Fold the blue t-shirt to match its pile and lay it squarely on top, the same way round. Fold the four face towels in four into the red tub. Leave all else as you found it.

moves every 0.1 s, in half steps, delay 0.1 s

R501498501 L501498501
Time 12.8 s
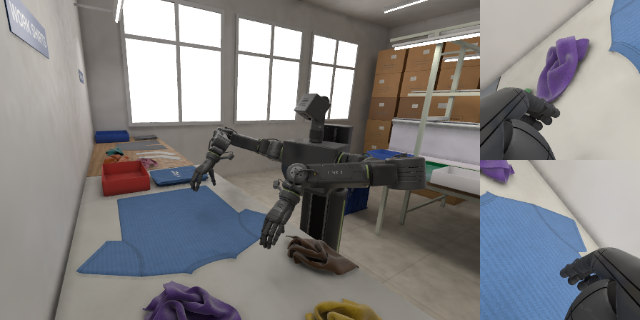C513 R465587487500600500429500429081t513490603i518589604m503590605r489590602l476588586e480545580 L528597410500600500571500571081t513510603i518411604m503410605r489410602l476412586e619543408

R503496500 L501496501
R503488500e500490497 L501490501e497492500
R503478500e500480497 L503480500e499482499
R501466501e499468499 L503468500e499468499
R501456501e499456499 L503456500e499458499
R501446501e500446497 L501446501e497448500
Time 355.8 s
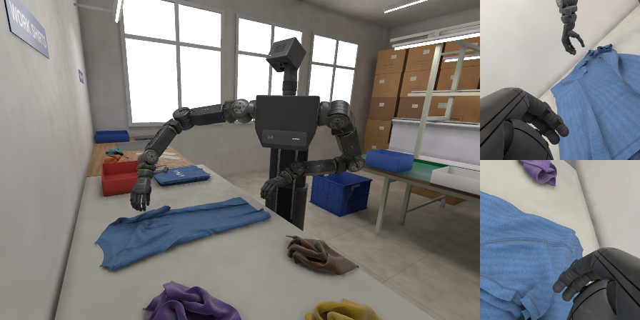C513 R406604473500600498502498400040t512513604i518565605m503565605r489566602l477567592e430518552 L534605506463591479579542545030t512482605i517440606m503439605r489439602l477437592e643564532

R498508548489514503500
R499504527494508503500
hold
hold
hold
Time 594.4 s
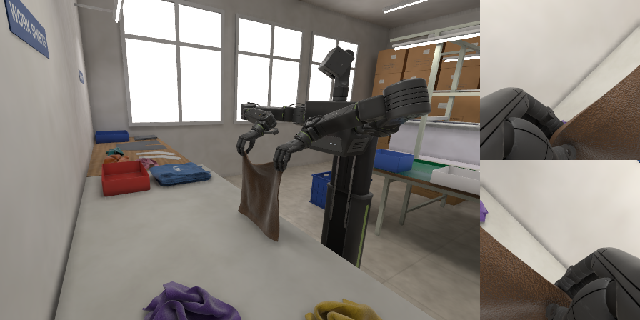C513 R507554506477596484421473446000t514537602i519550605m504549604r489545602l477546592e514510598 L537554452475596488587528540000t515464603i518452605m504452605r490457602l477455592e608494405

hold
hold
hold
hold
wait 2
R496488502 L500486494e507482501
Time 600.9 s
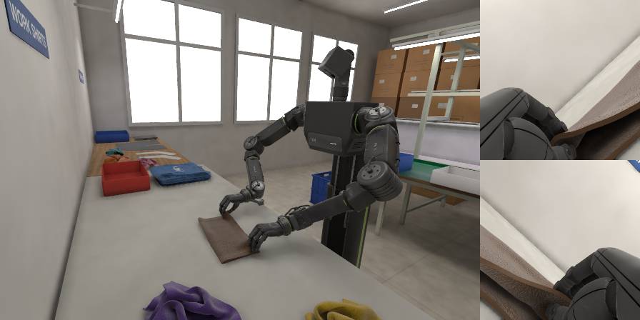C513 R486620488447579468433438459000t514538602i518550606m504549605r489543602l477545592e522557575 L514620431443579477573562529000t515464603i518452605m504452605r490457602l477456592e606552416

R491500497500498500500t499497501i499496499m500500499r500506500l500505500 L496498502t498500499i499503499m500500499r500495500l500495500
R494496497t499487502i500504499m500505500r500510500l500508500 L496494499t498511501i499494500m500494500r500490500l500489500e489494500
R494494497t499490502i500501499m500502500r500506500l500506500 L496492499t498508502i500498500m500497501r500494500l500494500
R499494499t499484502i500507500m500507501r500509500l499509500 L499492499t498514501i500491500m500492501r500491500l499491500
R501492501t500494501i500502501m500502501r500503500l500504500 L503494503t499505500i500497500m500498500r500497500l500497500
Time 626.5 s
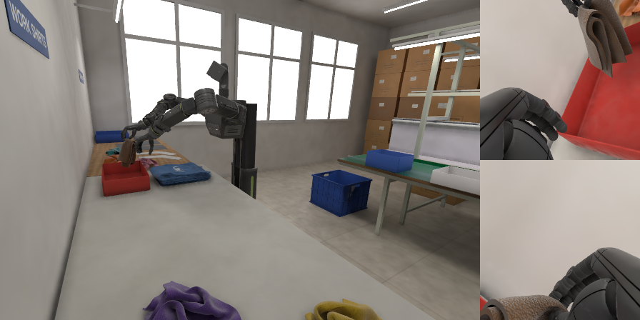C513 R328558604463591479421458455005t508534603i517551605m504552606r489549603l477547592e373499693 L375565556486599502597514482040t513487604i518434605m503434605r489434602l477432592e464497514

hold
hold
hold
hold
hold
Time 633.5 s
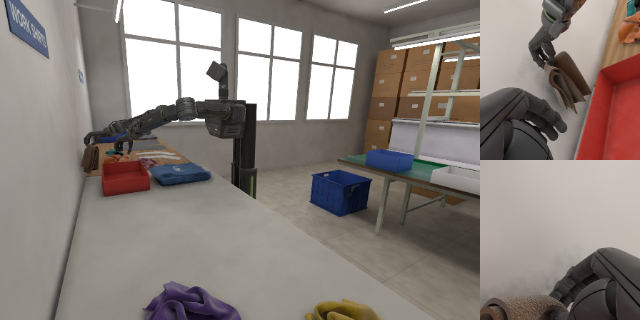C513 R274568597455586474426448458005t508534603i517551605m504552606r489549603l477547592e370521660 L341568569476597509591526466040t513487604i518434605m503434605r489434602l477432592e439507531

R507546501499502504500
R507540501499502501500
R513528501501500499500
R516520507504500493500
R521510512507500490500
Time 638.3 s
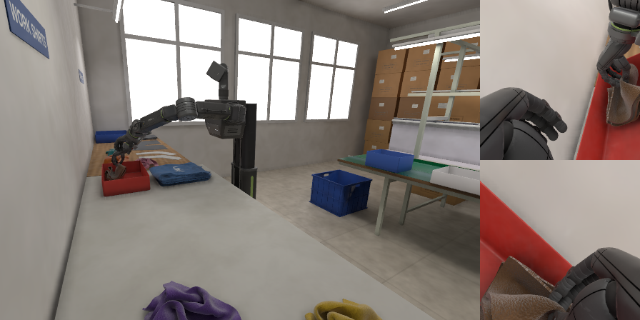C513 R307602615491599494414489451006t508532603i517550605m504551605r489548603l477546592e370522682 L341568569476597509591526466040t513487604i518434605m503434605r489434602l477432592e439507531

R524528512503500497500
R524528512503500497500
R524528512503500497500
R527530512501500496500
R529530514501500496500
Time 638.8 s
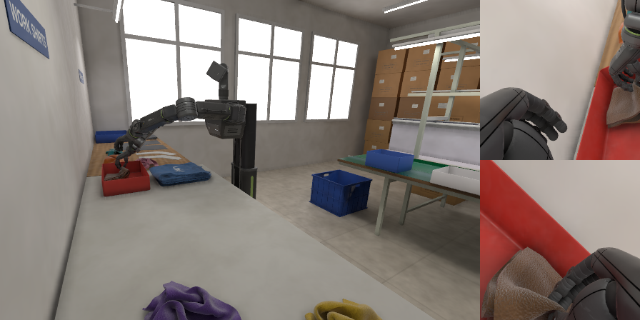C513 R311608618493600496413492451006t508532603i517550605m504551605r489547603l477546592e370525684 L341568569476597509591526466040t513487604i518434605m503434605r489434602l477432592e439507531

R529530514503502497500e501510499
R527528515503502497500e501508499
R526524514503500497500e503508503
R526520514
R527518512503500497500
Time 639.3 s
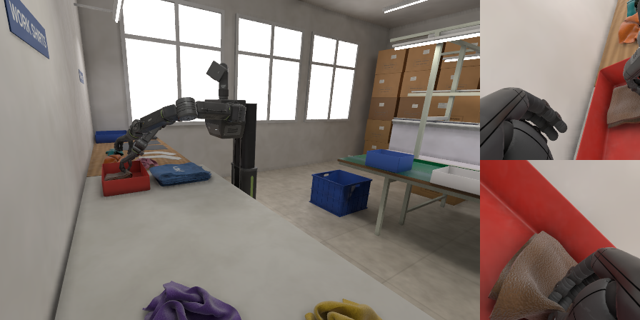C513 R316614621495600497413495451006t508532604i517549605m504551605r489547603l477546592e371527686 L341568569476597509591526466040t513487604i518434605m503434605r489434602l477432592e439507531

R527516512
R520512508
hold
hold
hold
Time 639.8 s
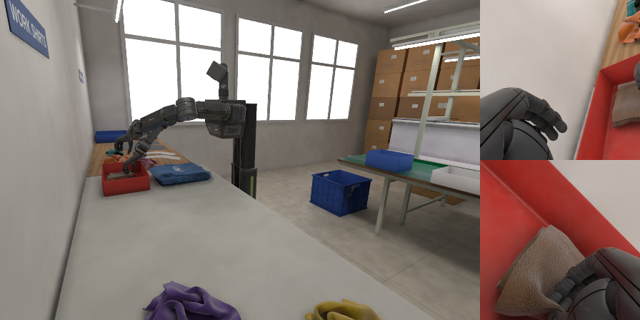C513 R319617623496600498413496451006t508532604i517549605m504550605r489547603l477546592e372529687 L341568569476597509591526466040t513487604i518434605m503434605r489434602l477432592e439507531

hold
hold
hold
R504500501
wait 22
R503500500501500496500
R501498499504500493500t506514495i500492498m500496498r501498499l500502500
R501498499505500489500t505501499i500500499m499501499r500505500l499507500
R500496500507500490500t504496500i500502500m499501500
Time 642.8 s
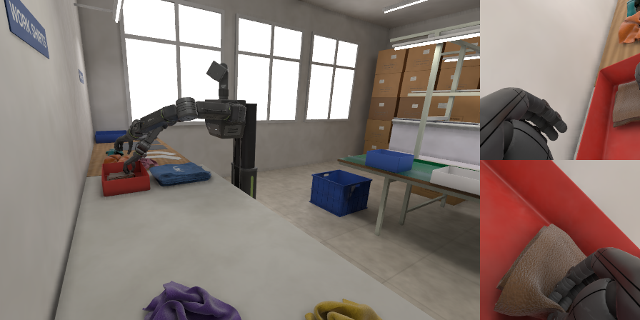C513 R320617623500600500413500451007t509531604i518549605m504551605r490548602l477548592e371528686 L341568569476597509591526466040t513487604i518434605m503434605r489434602l477432592e439507531

R503494500505500489500t504490500i500509500m499507500r500509500l500510500
R506490503507500490500t503490501i500509501m500507501r500508500
R510486504505500489500t502491500i500509500m500508500l501506500e498486496
R516484507507500490500t500497500i500504500m500503500r500502500e499492501
R519484507507500490500t500501500i500499500m501500500
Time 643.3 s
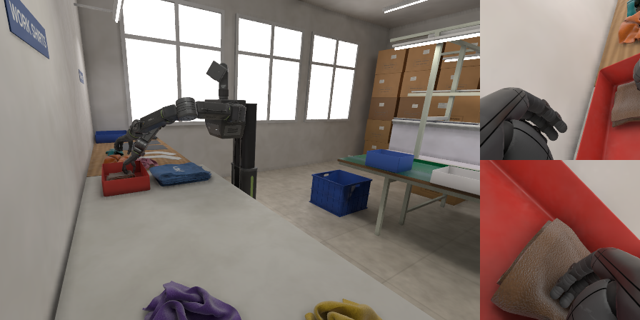C513 R321616624508600504413508451028t513519604i517560605m503559605r489558602l477558592e370525684 L341568569476597509591526466040t513487604i518434605m503434605r489434602l477432592e439507531

R520482508507500490500m500498500
R517474508
R514462505t500499500i500501500m500501500r500502500l500502500
R510442504500500500500i500501500m500501500
R510424504497500503500t499497500i500503500m500503500r500503500l500504500
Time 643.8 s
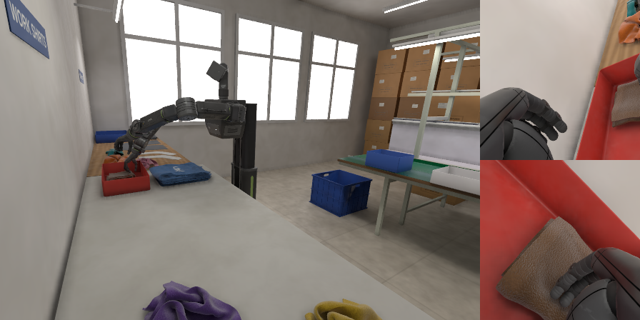C513 R323610625512599507414514451026t513520604i517558605m504558605r489559602l477560592e371521688 L341568569476597509591526466040t513487604i518434605m503434605r489434602l477432592e439507531

R511404505497500506500
R516390507496500507500t500497500i500503500m500503500r500503500e510448548
R524390512496500507500t500497500i500503500m500503500r500503500l500503500e515448551
R536398518496500507500e520454558
R549414524t500497500i500503500m500503500r500503500l500504500e524466562
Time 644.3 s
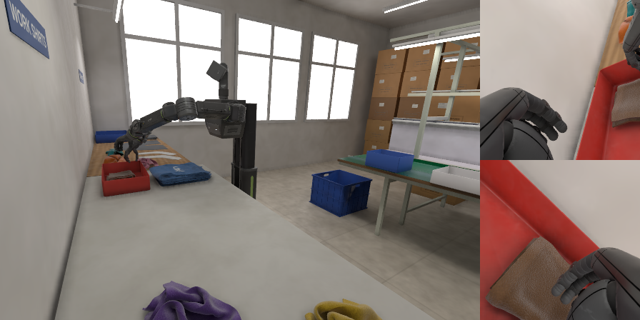C513 R326590627507600504413508451033t513517604i517562605m503562605r489563602l477564592e373511699 L341568569476597509591526466040t513487604i518434605m503434605r489434602l477432592e439507531

R556426531499498501500l500502500e527474562
R540448539501490499500t500498500i500502500m500502500r500502500l500502500e527480556
R519468546503480497500t500498500r500502500e525490549
R502484549503474497500i500501500m500501500e524492542
R493488551501470496500i500501500m500501500
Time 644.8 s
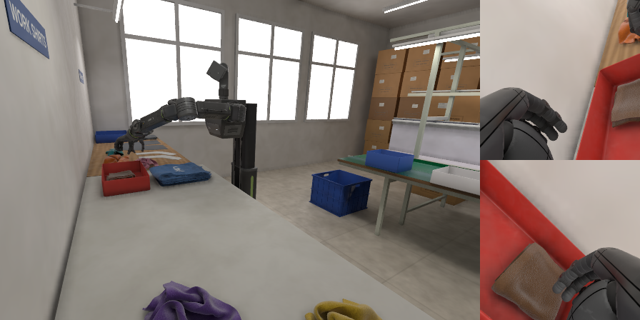C513 R333580635506600505418508444039t512514604i518565605m503565605r489566602l477567592e379507711 L341568569476597509591526466040t513487604i518434605m503434605r489434602l477432592e439507531

R491488550501470496500
R491488547503472497500
R495490534501480499500
R499494518501488499500
hold
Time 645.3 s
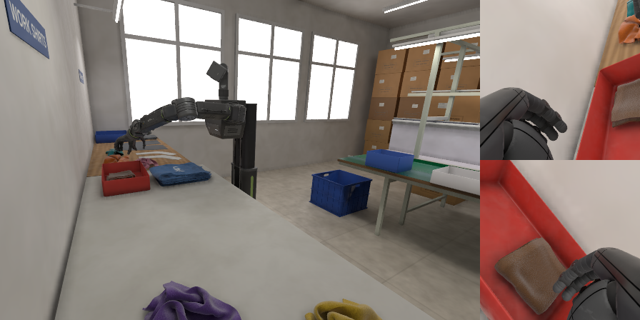C513 R331578643507600507428510431040t512513604i518565605m503565605r489566602l477567592e383507717 L341568569476597509591526466040t513487604i518434605m503434605r489434602l477432592e439507531

hold
hold
hold
L525500477502502504500e518502478
L544504454502504507500e543504455
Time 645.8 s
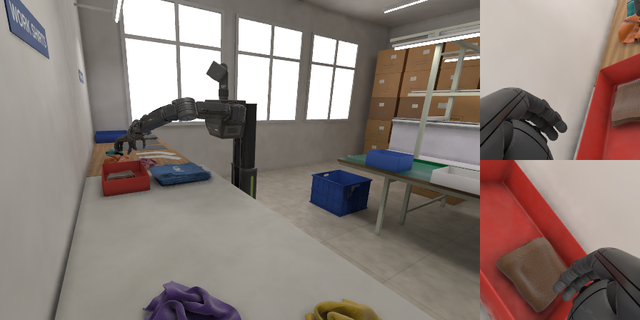C513 R331578644508599507429510430040t512513604i518565605m503565605r489566602l477567592e383507717 L342568568475596509590526466040t513487604i518434605m503434605r489434602l477432592e440507531

L562510432504506510500e564514436
L568516426504506510500
L566520425504506510500
L564526428504506510500
L562530429504506510500
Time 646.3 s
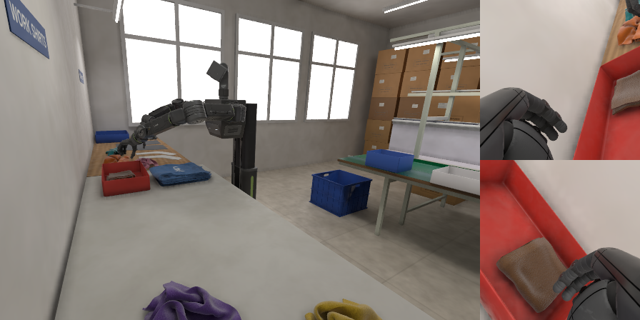C513 R331578643508599507429510430040t512513604i518565605m503565605r489566602l477567592e382507716 L355571553469594513587534463040t513487604i518434605m503434605r489434602l477432592e454512518

L561534431504506510500
L559538429504508510500
L558544431504508510500
L555552431506508511500
L554562432505508513500
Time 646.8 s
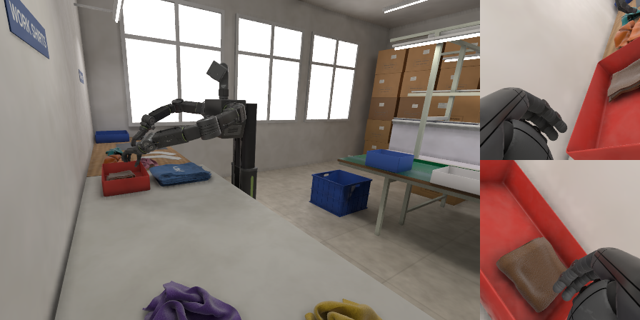C513 R331578643508599507429510430040t512513604i518565605m503565605r489566602l477567592e382507716 L365579540464592518583540461040t513487604i518434605m503434605r489434602l477432592e470530511

L554570432505508513500
L550572437505508513500
L537554455
L521530476
L508510491
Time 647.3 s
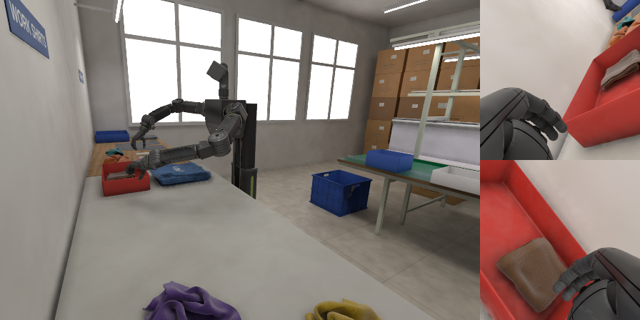C513 R331578643508599507429510430040t512513604i518565605m503565605r489566602l477567592e382507716 L373591529459588522578547458040t513487604i518434605m503434605r489434602l477432592e480545514

hold
hold
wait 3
L499498501
hold
hold
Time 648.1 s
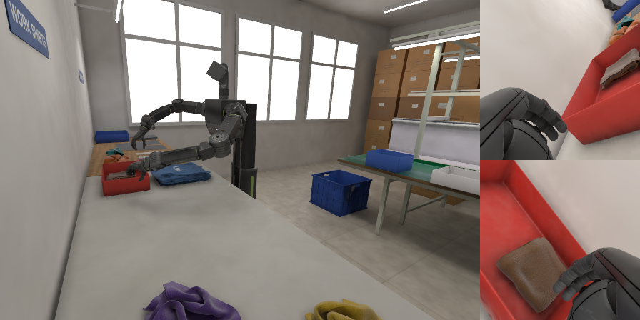C513 R331578643508599507429510430040t512513604i518565605m503565605r489566602l477567592e382507716 L373591529459588522578547458040t513487604i518434605m503434605r489434602l477432592e479546514

hold
hold
R488508478497506503500t500499500i500501500m500501500l500501500
R474518455497510506500r500501500l500502500
R465528439496514507500
R463532434495516509500t500498500i500501500m500501500r500502500
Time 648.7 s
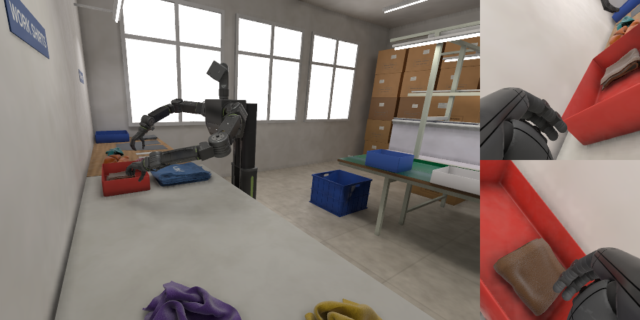C513 R327580638506600506426508433041t512513604i518566605m503566605r489567602l477569592e379507711 L372591529459588522578547458040t513487604i518434605m503434605r489434602l477432592e479546514

R469534440493516507500t500499500r500501500
R473536447493518507500t500498500i500501500m500501500r500501500l500501500
R479540458493518507500i500501500
R484542465495516509500
R490546473495514509500
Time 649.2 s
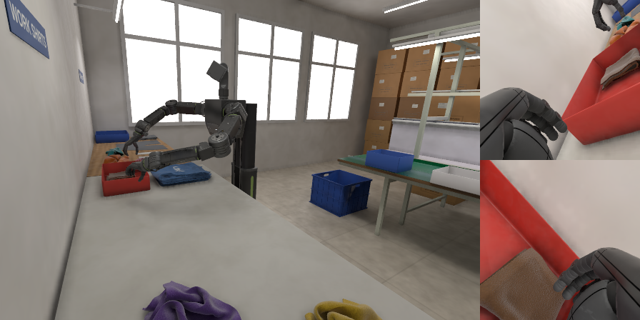C513 R322587628503600502419503442044t512511604i518567605m503567605r489568602l477570592e374511700 L372591529459588522578547458040t513487604i518434605m503434605r489434602l477432592e479545514

R494550480495512509500
R495556485496510507500e491536469
R497558489496508507500e492536470 Le493496499
R498560490497508506500
R501562496497508506500
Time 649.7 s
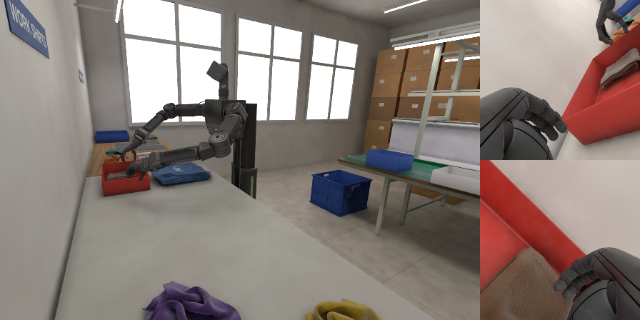C513 R320599624498600499415498448044t512511604i518567605m503567605r489568602l477570592e372518694 L372591529458588522578547458040t513487604i518434605m503434605r489434602l477432592e479545514

R503564497497506506500
R503566500496502507500
R503568500
R504566501496500504500
R504546501
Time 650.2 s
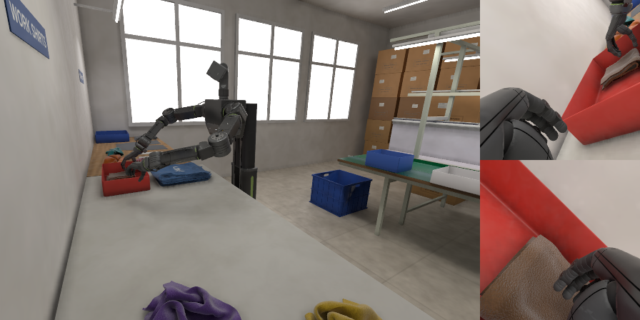C513 R319612623494600497413493450044t512511604i518567605m503567605r489568602l477570592e373528691 L372591529459588522578547458040t513487604i518434605m503434605r489434602l477432592e479545514

hold
hold
R503500500500500503500
hold
hold
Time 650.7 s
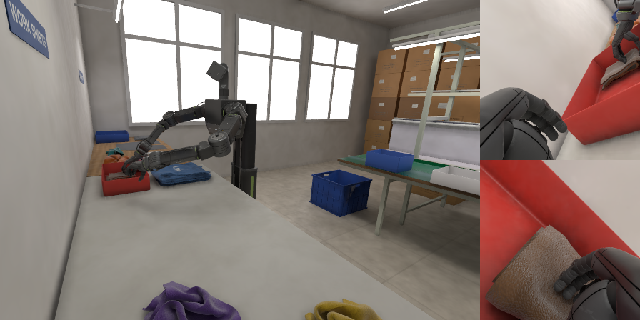C513 R320617623493600496413492451044t512511604i518567605m503567605r489568602l477570592e373531691 L372591529458588522578547458040t513487604i518434605m503434605r489434602l477432592e479545514

hold
hold
hold
R501498501
R500498503
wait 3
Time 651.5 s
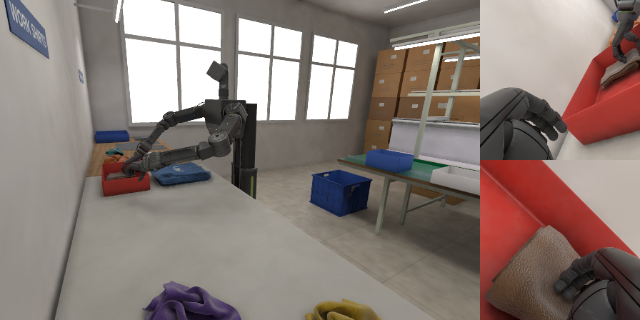C513 R319617624492600496413491451044t512511604i518567605m503567605r489568602l477570592e373531691 L372591529459588522578547458040t513487604i518434605m503434605r489434602l477432592e479545514

R504502496499500501500
R507508493497500503500
R508516491
R508518494
R507514496
R504508498
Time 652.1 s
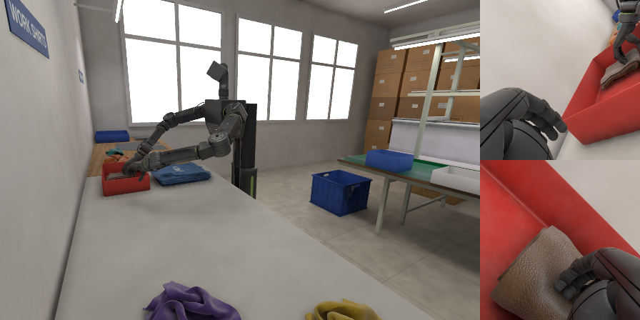C513 R320619622491599495414490451045t512511604i518568605m503567605r489568602l477570592e374534690 L372591529459588522578547458040t513487604i518434605m503434605r489434602l477432592e479545514

hold
Rt500503500i500497500m500498500r500498500l500499500
Rt501506500m500499500r500494500l500494500
Rt500502500i500498500m500498500r500498500l500500499
Rt501506500i500497500r500495500l500496499
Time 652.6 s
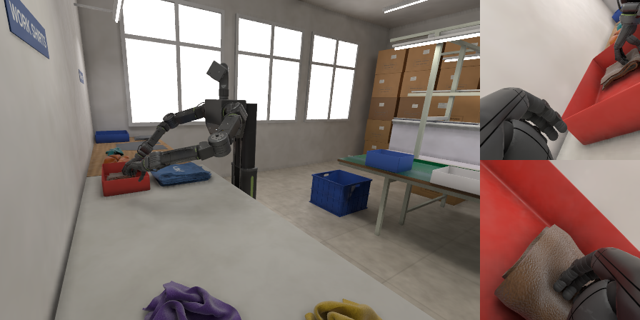C513 R320619622491599495414489451040t513514604i517567605m503566605r489565602l477567592e374534690 L372591529459588522578547458040t513487604i518434605m503434605r489434602l477432592e479545514

Rt501511498i500493499m500496499r500496500l500496500
Rt501513498i500492499
Rt501512498i500491499m500495500r500496500l500495500
Rt500509498i500492499m500495500r500496500l500496500
Rt500508498i500492499m500495500r500495500l500496500
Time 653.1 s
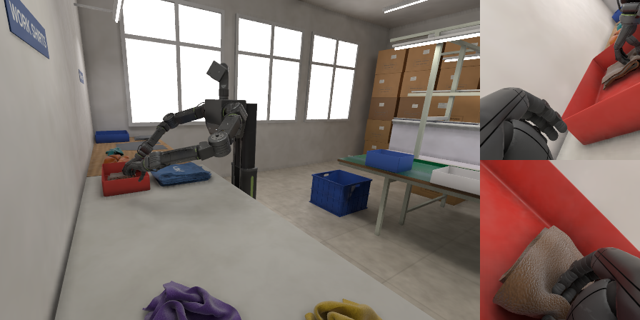C513 R320619622491599495414489451019t514529602i517559605m503561604r489559603l477560592e374534690 L372591529458588522578547458040t513487604i518434605m503434605r489434602l477432592e479545514

Rt500507498i500492499m500494500r500495500l500496500
Rt500506498i500493499r500495500l500496500
R501504501t500507498i500492499m501495500
Rt500508498i500492498m501495499r500497499l500497500
Rt501509497i500491498m500495499r500497499
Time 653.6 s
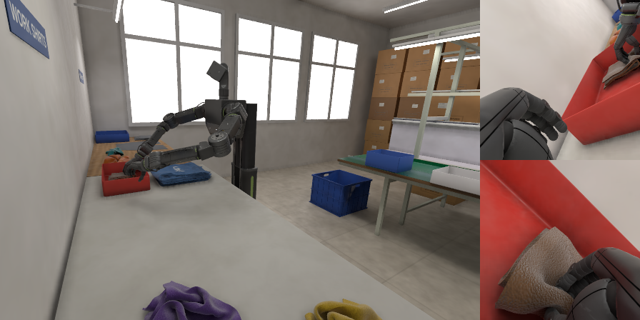C513 R320619622491599495414489451010t514533601i518555605m504556605r489555603l477556592e374534690 L373591529458588522578547458040t513487604i518434605m503434605r489434602l477432592e479545514

Ri500491498m500495499r500496500l500497500
Rt500509497i500490498r500497500
Rm500495499r500497500
R501504501t501510496i499489497m500495498l500498500
Rt501511496m500494498r500497500
hold
hold
Rt501511496i500489497l500499500
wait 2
Ri500488497r500498499
Ri500488496m500494498
hold
R501498501t501512495r501498500l500499500
R501484501503500497500e493480493
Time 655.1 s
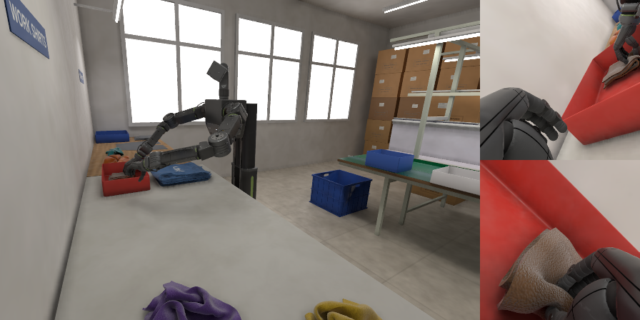C513 R320619622491599495414489451007t514534602i517554605m503553605r489550602l477550592e374534690 L373591529458588522578547458040t513487604i518434605m503434605r489434602l477432592e479545514

R500470503503500494500e490468496
R499458501503500494500e490460499
R497454500e492462500
R497452497503500497500
R494452497503500497500
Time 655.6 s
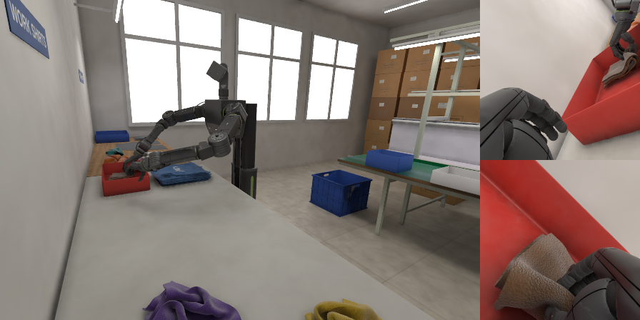C513 R319613622494600496413492451007t514534602i518554605m503553605r490549603l477549592e372527690 L372591529459588522578547458040t513487604i518434605m503434605r489434602l477432592e479545514

R491452495503500497500
R490454493501500496500
R490454493
R489452492501500496500
R487450493
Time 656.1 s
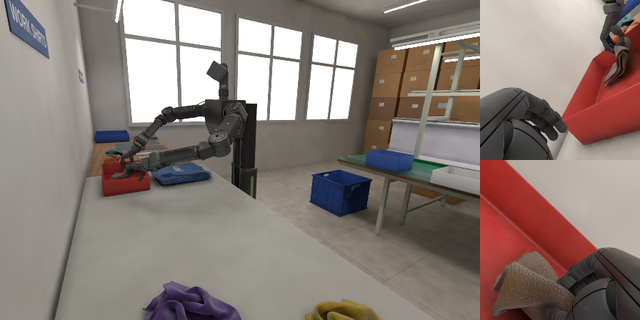C513 R317603620496600497413495451007t514534602i518554605m503553605r490549603l477549592e371521690 L372591529459588522578547458040t513487604i518434605m503434605r489434602l477432592e479545514

R490458493
hold
hold
R501496501
hold
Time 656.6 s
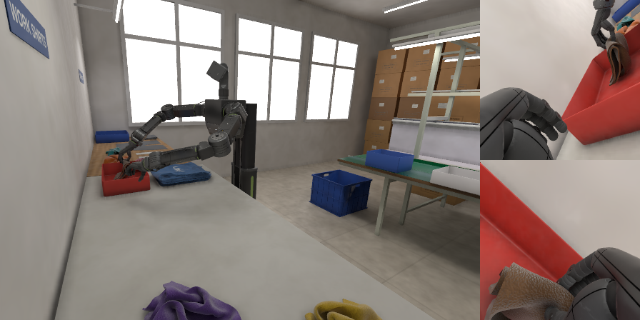C513 R315598619497600498413497450007t514534602i518554605m503553605r490549603l477549592e371518689 L372591529459588522578547458040t513487604i518434605m503434605r489434602l477432592e479545514

hold
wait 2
R499480499 L500496508501504501500
R493462496501500499500 L499490516502506504500
R490448493 L499488521503510506500
R491444495503500497500e496466490 L499486524503510506500
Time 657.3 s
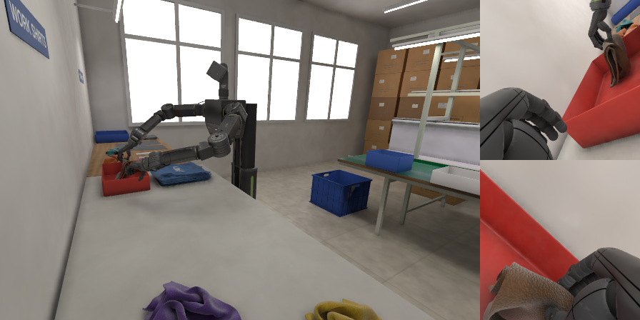C513 R314593619498600498413497451007t514534602i518554605m503553605r490549603l477549592e370516689 L372590531458587524576549456040t513487604i518434605m503434605r489434602l477432592e479545514

R496444496 L499488524503510506500
R497444497503500497500r500499499 L496486524503508506500
R499444499 L496488524503508506500
R501446501 L498488523503508506500
R506448503501500499500 L499490524503510506500
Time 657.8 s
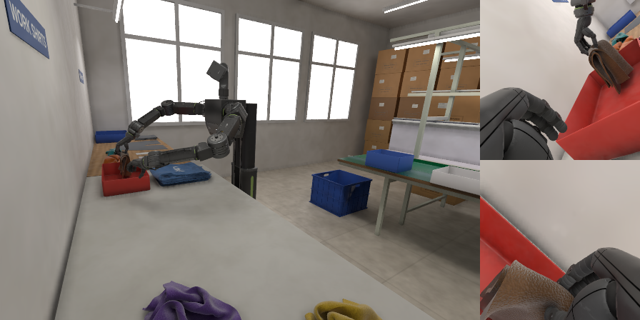C513 R313583618499600500413499451007t514534602i518554605m503553605r490549602l477549592e371509690 L371588536456585528571552453040t513487604i518434605m503434605r489434602l477432592e478547515

R509448503 L499490524504510504500
R514450508 L498490526504510504500
R520450511e507472518 L498490523504510504500
R527452515 L498490523503510506500
R533452518 L498492523503510506500
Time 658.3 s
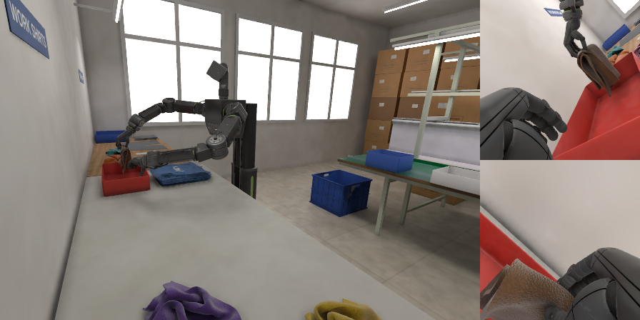C513 R316572620500600500413500451007t514534602i518554605m503553605r490549602l477549592e372504694 L370586541456583534565556449040t513487604i518434605m503434605r489434602l477432592e476549517

R537454522 L498492526503508506500
R539456520 L498492523504508504500
R529470516 L499494516
R517482508 L500496508
hold
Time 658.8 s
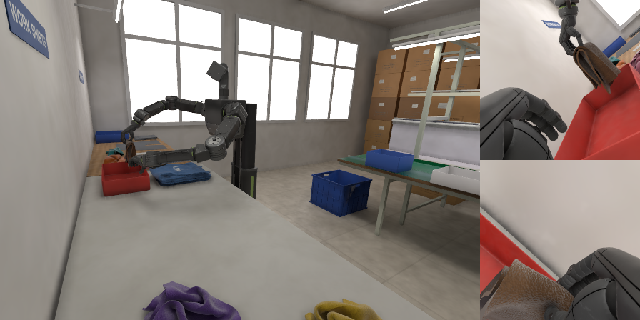C513 R322565623500600500413500451007t514534602i518554605m503553605r490549602l477549592e375501701 L369585544455581538562559448040t513487604i518434605m503434605r489434602l477432592e475550518

hold
hold
hold
hold
hold
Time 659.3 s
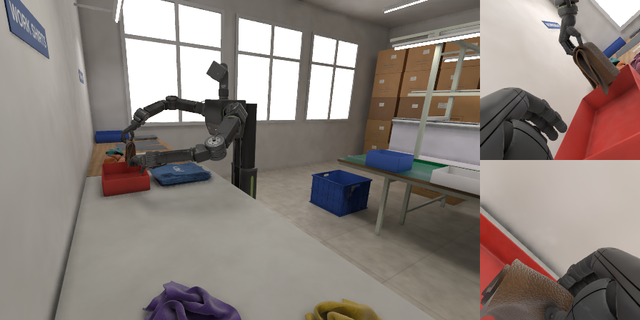C513 R322565623500600500413500451007t514534602i518554605m503553605r490549602l477549592e375501701 L369585545455581538562559448040t513487604i518434605m503434605r489434602l477432592e474550518

hold
hold
hold
hold
hold
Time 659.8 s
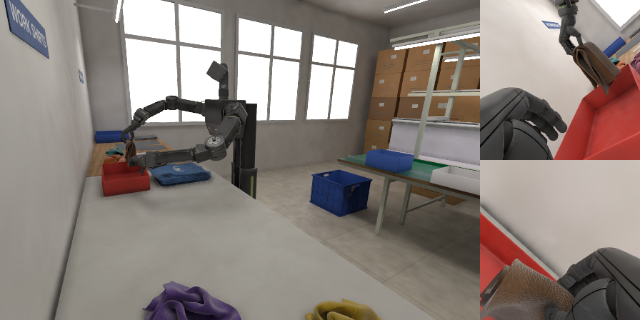C513 R322565623500600500413500451007t514534602i518554605m503553605r490549602l477549592e375501701 L369585544455581538562559448040t513487604i518434605m503434605r489434602l477432592e474550518

hold
hold
hold
hold
hold
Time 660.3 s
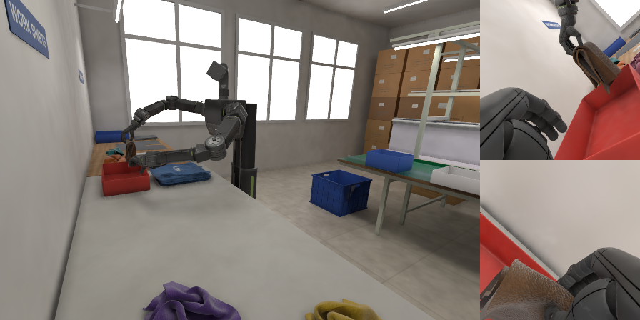C513 R322565623500600500413500451007t514534602i518554605m503553605r490549602l477549592e375501701 L369585544455581538562559448040t513487604i518434605m503434605r489434602l477432592e474550518

R524496515
R547494529499500501500
R563494538
R567494540
R564494540
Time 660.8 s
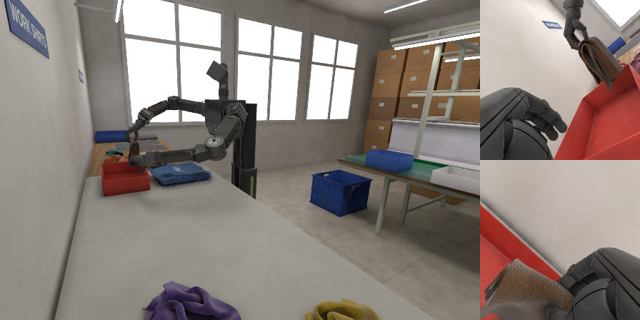C513 R330565628499600500413499451007t514534602i518554605m503553605r490549602l477549592e378502709 L369585545455581538562559448040t513487604i518434605m503434605r489434602l477432592e474550518

R560494536499500501500e528502549
R554496533
R552498530
R546498527
R542498523500500500500
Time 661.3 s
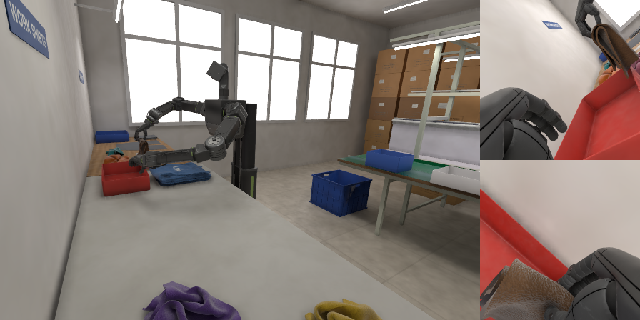C513 R341564635498600499413498451007t514534602i518554605m503553605r490549602l477549592e384504718 L369585545455581538562559448040t513487604i518434605m503434605r489434602l477432592e474550518

R534498519
R529498516499500501500
R521498512
R514498508
R510508504
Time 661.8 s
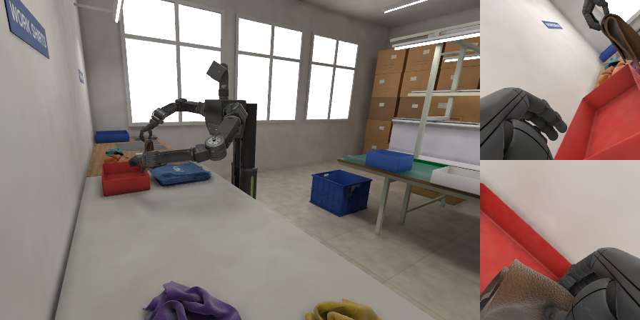C513 R346564638497600498413497451007t514534602i518554605m503553605r490549602l477549592e387506722 L369585545455581538562559448040t513487604i518434605m503434605r489434602l477432592e474550518

R507520501500500503500
R504536501
R503548500
R503550500499500501500
R503548500
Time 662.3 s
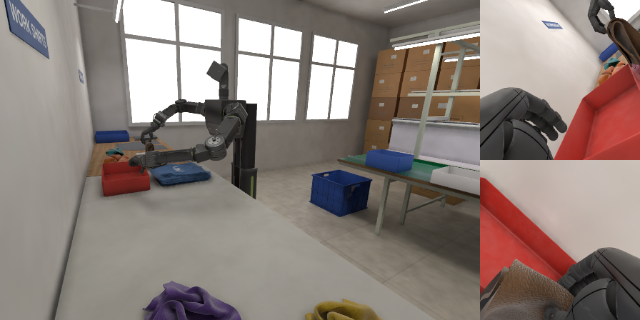C513 R346571638496600498413496451007t514534602i518554605m503553605r490549602l477549592e386508722 L369585545455581538562559448040t513487604i518434605m503434605r489434602l477432592e474550518

R494536497
R486524492500500500500
R470514482501500499500
R460510475503500497500
R453510471
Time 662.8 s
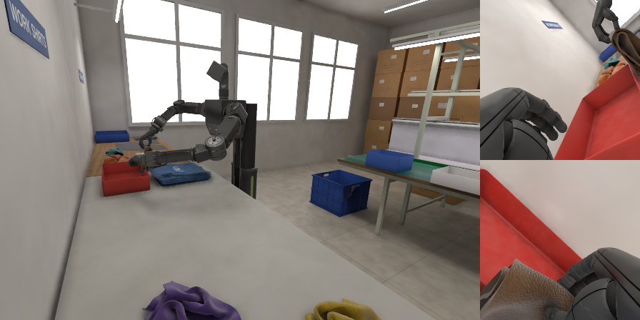C513 R341577635498600499413497451007t514534602i518554605m503553605r490549602l477549592e383509717 L369585545455581538562558448040t513487604i518434605m503434605r489434602l477432592e474550518

R451510470503500497500
R456510474
R461512477500500497500
R466514478
R467516479501500499500
